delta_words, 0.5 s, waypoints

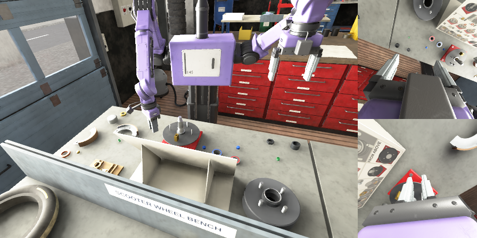R -159 557 704, 1 100 0, -55 1 84, 24. L 330 257 553, 0 100 0, -99 0 15, 94. Base. Camera 672, -4 59 81, 100 7 0

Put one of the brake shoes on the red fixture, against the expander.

R left 119 up 3 away 30 cw 39 tipleft 1 L right 1 B500500500
